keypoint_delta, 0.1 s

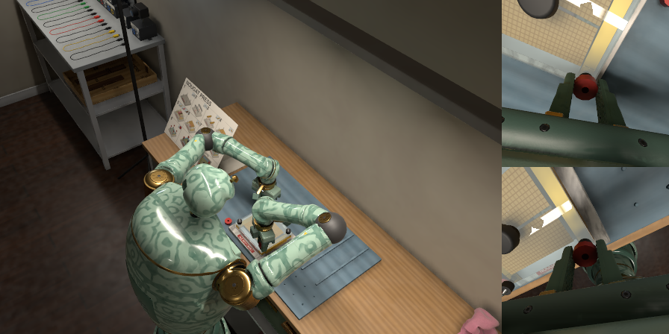R 75 1400 973, 0 100 0, 33 0 -94, 29. L 90 1400 1166, 0 100 0, -74 0 67, 28. Base. Camera 2354, 2 71 70, 100 -2 0

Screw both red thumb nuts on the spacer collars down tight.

R500498500504499490497499511 L500500500508501494492501507 B500500500
